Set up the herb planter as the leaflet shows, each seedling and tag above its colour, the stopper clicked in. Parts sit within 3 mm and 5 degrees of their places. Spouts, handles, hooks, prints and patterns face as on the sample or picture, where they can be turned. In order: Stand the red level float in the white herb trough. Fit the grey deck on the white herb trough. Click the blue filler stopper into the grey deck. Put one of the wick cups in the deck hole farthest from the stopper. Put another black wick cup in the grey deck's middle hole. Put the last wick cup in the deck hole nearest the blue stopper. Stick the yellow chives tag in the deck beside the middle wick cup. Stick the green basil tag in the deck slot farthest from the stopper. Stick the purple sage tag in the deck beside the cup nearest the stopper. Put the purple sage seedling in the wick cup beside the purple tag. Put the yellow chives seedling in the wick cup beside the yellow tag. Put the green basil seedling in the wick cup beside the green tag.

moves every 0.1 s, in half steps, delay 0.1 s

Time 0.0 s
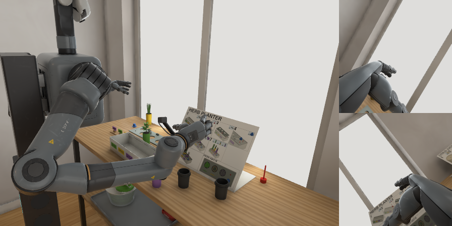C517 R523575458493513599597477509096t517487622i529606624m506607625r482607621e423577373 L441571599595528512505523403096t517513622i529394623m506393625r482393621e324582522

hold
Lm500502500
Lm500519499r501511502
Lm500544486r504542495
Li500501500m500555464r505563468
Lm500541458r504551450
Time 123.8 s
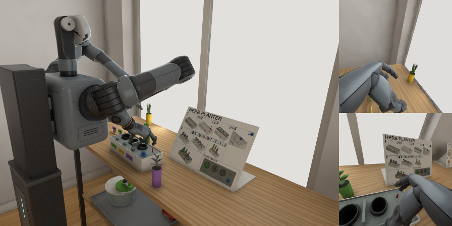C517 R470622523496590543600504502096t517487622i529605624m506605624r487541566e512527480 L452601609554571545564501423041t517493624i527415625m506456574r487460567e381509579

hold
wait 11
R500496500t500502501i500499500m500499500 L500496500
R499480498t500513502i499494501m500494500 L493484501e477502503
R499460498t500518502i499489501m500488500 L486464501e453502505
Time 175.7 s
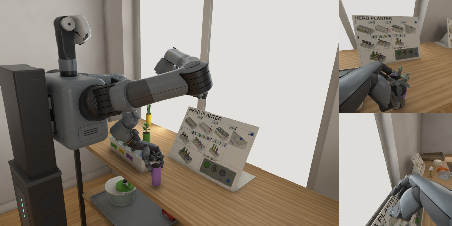C517 R539561529540571558582500442030t517524624i526570625m506570625r487540567e521527432 L489629480535582455428493431025t516485623i525432625m506456566r487459558e431552563

L481424553500510500500
L476424566500512500500
L472430577500512500500
L471436582500514500500
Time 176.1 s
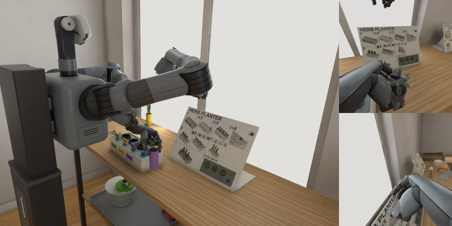C517 R539561529540571558582500442030t517524624i526570625m506570625r487540567e521527432 L485613491532582453423493436025t516485623i525432625m506456564r487458556e417538576

L471444588500516500500
L469454592501516502500
L466464594501516502500e370450527
L465474597500516500500e370456515
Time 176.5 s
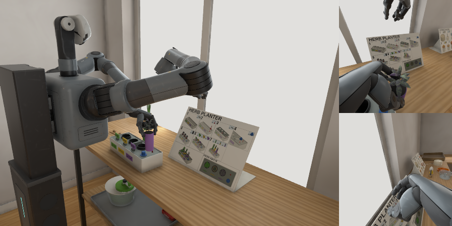C517 R539561529540571558582500442030t517524624i526570625m506570625r487540567e521527432 L478602510526583450417493445025t516485623i525432625m506456564r487458556e390526585

L465492600498516501500e381476506
L468510598498516501500e402494502
L474534583500514500500e436512503
L482552561502512499500e467522506
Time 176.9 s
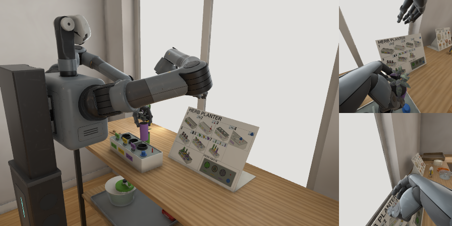C517 R538561529540571558582500442030t517524624i526570625m506570625r487540567e521527432 L471601531520582447411492455025t516485623i525432625m506456564r487458556e369524586

L488552533
L496540514
L498520501
L499506498t503489499m500499500r500499500
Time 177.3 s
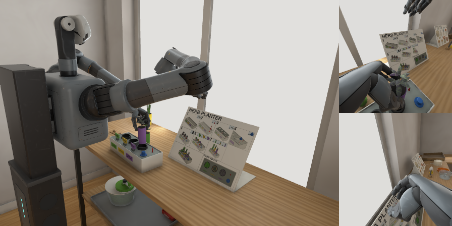C517 R539561529540571558582500442030t517524624i526570625m506570625r487540567e521527432 L469611537518582446409493459025t516485623i525432625m506456564r487458556e368528587

hold
L500500500
L500502500
L502512499
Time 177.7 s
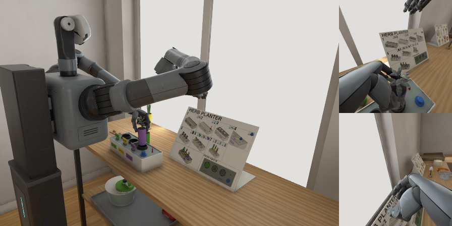C517 R539561529540571558582500442030t517524624i526570625m506570625r487540567e521527432 L468611537518583446409493459025t517485623i525432625m506455564r486457556e369528587

L502524499500500503500
L502534499
L500538500501500502500
L500540500
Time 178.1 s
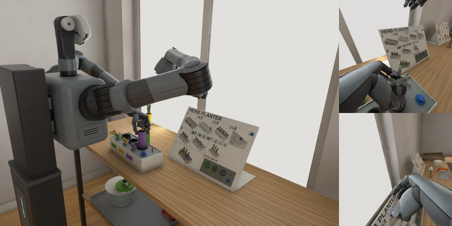C517 R539561529540571558582500442030t517524624i526570625m506570625r487540567e521527432 L469617537517583446409492459025t517485623i525432625m506455564r486457556e372532589

L498540501
L499538498
L500538500
L500530500
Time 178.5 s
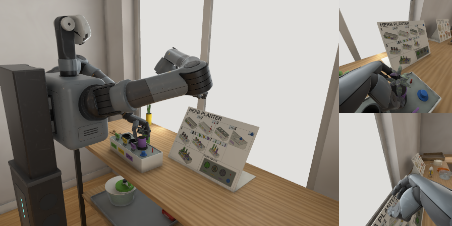C517 R539561529540571558582500442030t517524624i526570625m506570625r487540567e521527432 L469625537516583447409492459025t517485623i525432625m506455564r486457556e374539590

L500522500
L500516500
L500512500
hold
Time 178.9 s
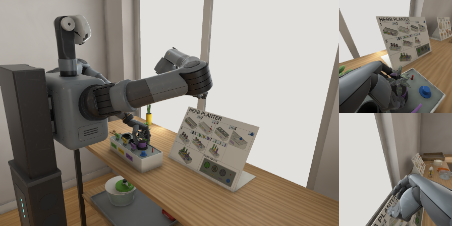C517 R539561529540571558582500442030t517524624i526570625m506570625r487540567e521527432 L469630537516583447409492459025t517485623i525432625m506455564r486457556e374542590

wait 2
Lt501494500i499505499
L498498501t499500500i500501500
Lt500501500i500499500
Lt500501500i500498500
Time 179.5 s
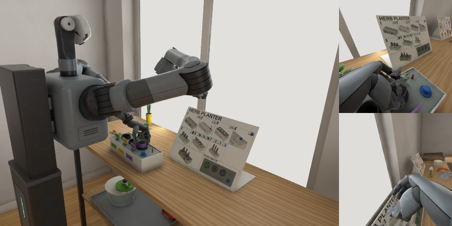C517 R539561529540571558582500442030t517524624i526570625m506570625r487540567e521527432 L469631537517583447409492459027t516487624i526431625m506455564r486457556e374542590

L500496500t501502500i500498500
L500492500t500503500i500498500
L496488508t500507500i501488500m500501504r500501504
L492482519t500511500i502483500m500500506r500502506
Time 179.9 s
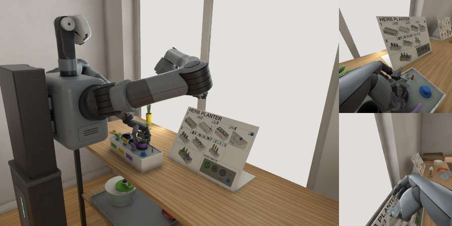C517 R539561529540571558582500442030t517524624i526570625m506570625r487540567e521527432 L468629538517583447409492459033t517490624i526426625m506455564r486457557e374540590

L487476528t500511500i501484500m500500506r500502507e497442490
L484470534t500506500m500500506r500501505e502424483
L480458545500496500500t500501500m500501505r500501504e475436482
L470444558500486500500t500498500m500501504e413476485
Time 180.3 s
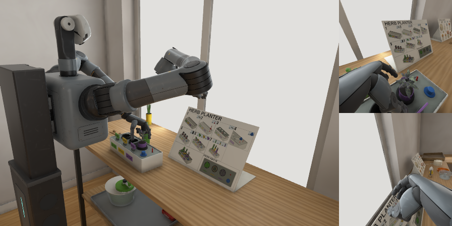C517 R539561529540571558582500442030t517524624i526570625m506570625r487540567e521527432 L465622545517583447410492458050t517500624i527411625m506456573r487460565e371527587

L453440569499476498500m500500502e376500480
L435452573499474498500r500500501
L431464574500472500500t500499500
L431478576498472501500
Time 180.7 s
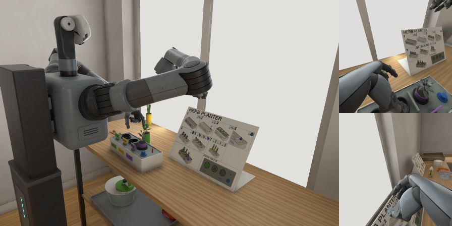C517 R538561529540571558582500443030t517524624i526570625m506570625r487540567e521527432 L453612561528583451419492441048t517498624i527410625m506456575r487460566e344528581

L436486583498472501500
L438494589500470500500
L442498593500468500500
L449502595500468500500
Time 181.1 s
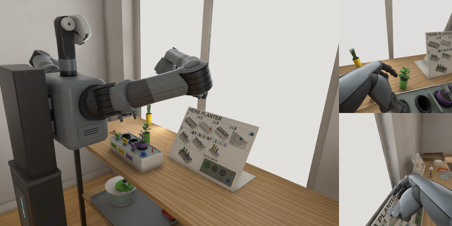C517 R538561529540571558582500442030t517524624i526570625m506570625r487540567e521527432 L440610579538582458434492425048t517498624i527410625m506456575r487460567e327530570

L457506596500468500500
L465510600500468500500
L476512604500468500500
L483516606501468502500
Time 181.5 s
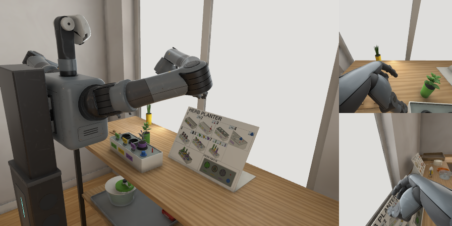C517 R539561529540571558582500442030t517524624i526570625m506570625r487540567e521527432 L433611601547582468454492412048t517498624i527410625m506456575r487460567e325531568

L493518606501466502500
L503518606500466500500
L513518605500468500500
L520520605501468502500
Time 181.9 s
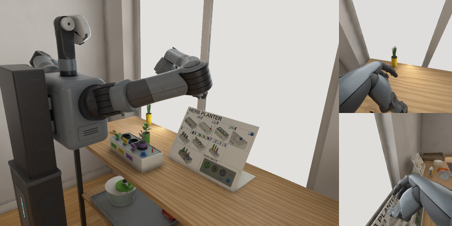C517 R538561529541571558582500442030t517524624i526570625m506570625r487540567e521527432 L433615624553582480476491403048t517498624i527410625m506456575r487460567e333531576

L529520603503468500500e578498545
L538518601502468499500e584500543
L543518599500468500500e588508539
L547520596501468502500
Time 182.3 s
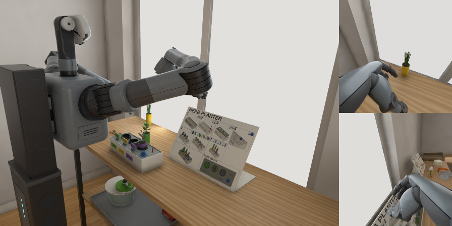C517 R539561529541571558582500442030t517524624i526570625m506570625r487540567e521527432 L440620646557582492499491400048t517498624i527410625m506456575r487460567e350532585

L550518594501470502500
L550514588501470502500
L543512576503474500500
L531508557503478500500
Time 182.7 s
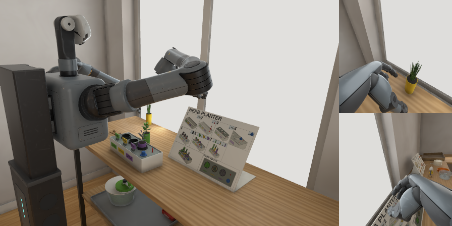C517 R539561529540571557582500442030t517524624i526570625m506570625r487540567e521527432 L450623665557582505520492402048t517498624i527410625m506456575r487460567e368539590

L517506537500484500500
hold
hold
hold
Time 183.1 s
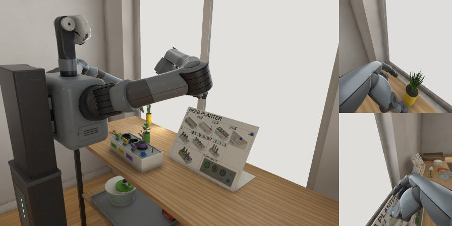C517 R539561529540571558582500442030t517524624i526570625m506570625r487540567e521527432 L452624670556582508527492404048t517498624i527410625m506456575r487460567e373542590

L510508502503500500500t500496500i500503500
L521516504
L527524504t500496500i500503500
L529526505t500496500i500503500
